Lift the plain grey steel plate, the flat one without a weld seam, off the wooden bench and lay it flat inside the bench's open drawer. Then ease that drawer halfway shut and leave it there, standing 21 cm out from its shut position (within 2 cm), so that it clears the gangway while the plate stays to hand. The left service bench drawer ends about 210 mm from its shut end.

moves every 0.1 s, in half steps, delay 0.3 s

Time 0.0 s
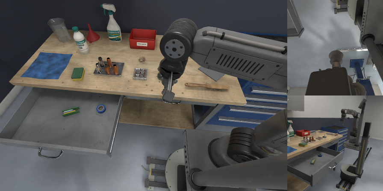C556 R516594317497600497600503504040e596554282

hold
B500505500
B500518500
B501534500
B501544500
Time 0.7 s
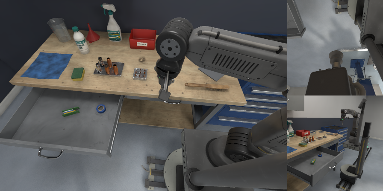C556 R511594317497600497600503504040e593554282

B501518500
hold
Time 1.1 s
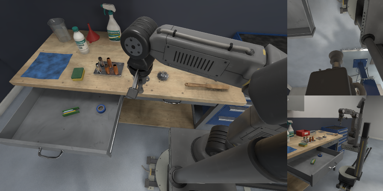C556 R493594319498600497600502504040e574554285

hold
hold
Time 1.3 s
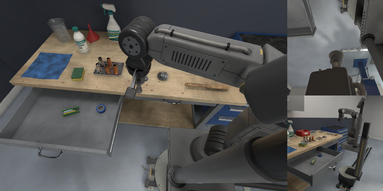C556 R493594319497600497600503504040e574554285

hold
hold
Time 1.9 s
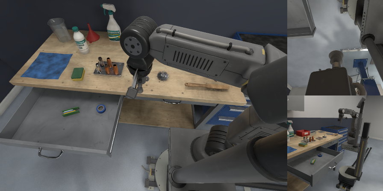C556 R494594319497600497600503504040e574554285

R505528572506524508500
R513534591509530510500
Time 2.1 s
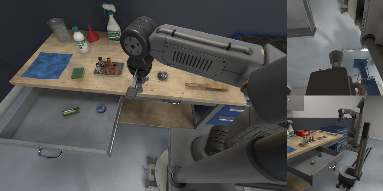C556 R494595321496600498600504502040e574554285

R522542609513534511500
R535548624514540513500
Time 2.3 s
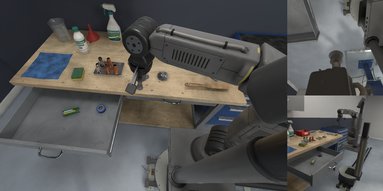C556 R494598328494600500600506494040e573554286

R553550635516544514500
R572552641518546515500
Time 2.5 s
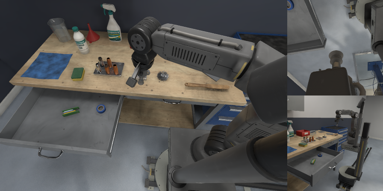C556 R495602339490599505598510482040e572554288

R590554643520548515500
R610556640521550514500
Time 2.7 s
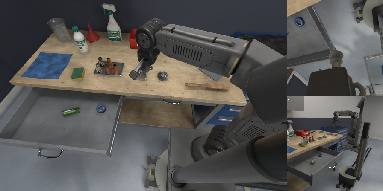C556 R500607353487598512593517467040e571555290

R629554629521552512500e509502529
R642552617524550510500e516502527
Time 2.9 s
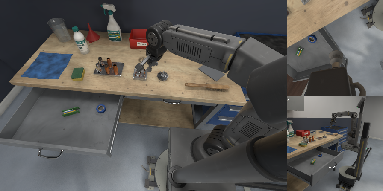C556 R508613369484596521585524453040e571555292

R671554616528556512500e522504529
R670550590526550511500e521504524
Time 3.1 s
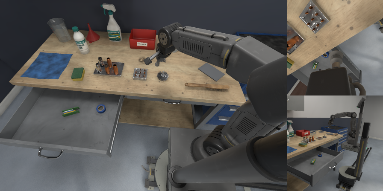C556 R518618381484595529576530442040e571555294

R654540562523542508500e521502518
R648536545521538507500e522504516
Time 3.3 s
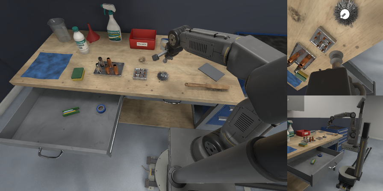C556 R537625397488590542559540430040e574556299

R638532531520536505500e521504512
R621526517518530504500e519502511
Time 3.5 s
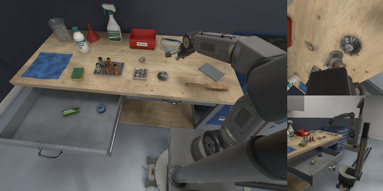C556 R555630405493586551544549425040e576556301

R603520508514524503500e518500508
R582514503512520502500e515502505
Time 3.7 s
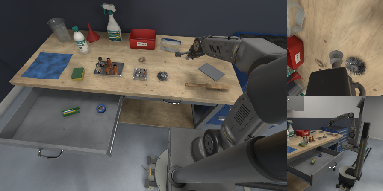C556 R567633409496583556535554423040e577556302

R558512499508516501500e512502502
R535508497504510499500e506502502
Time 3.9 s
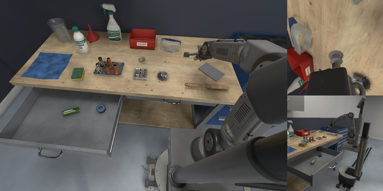C556 R584637412503578562523560424040e580557304

R517502500
hold
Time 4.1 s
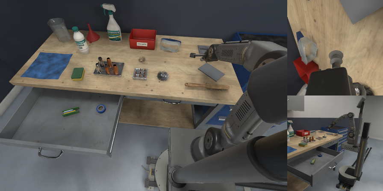C556 R592638412507576565517563425040e582557304

R500500500
hold
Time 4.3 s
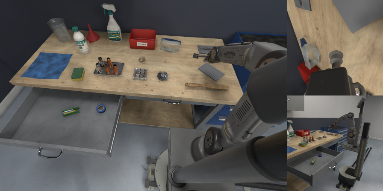C556 R595639411509575566515564425040e582557304

hold
R506506500496500501500
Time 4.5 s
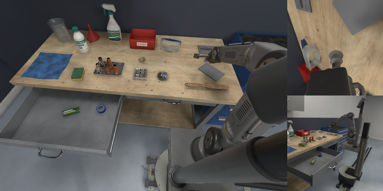C556 R595639412509575566515564425040e582557304

R513514500487500502500
R521522501477500505500
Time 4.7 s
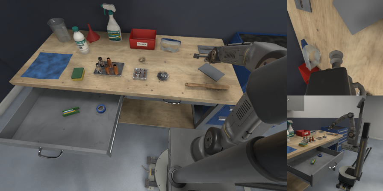C556 R595639412509575566515564425040e582557304

R527528501469500504500
R532532500465500505500
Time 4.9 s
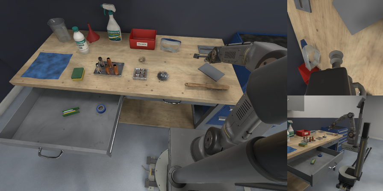C556 R596640411509577564515562423040e583557306

R532532500464500507500
R532532500465500505500
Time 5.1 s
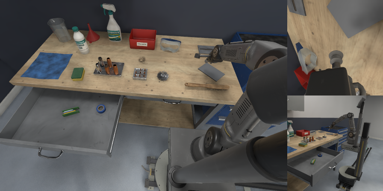C556 R599643412508583556514554417040e586559310

R534532501465500505500
R532532500465500505500
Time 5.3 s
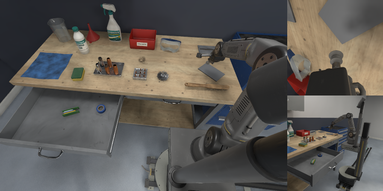C556 R601645412507588547513546412040e587560313

R532534500465500505460
R531538502467500503500
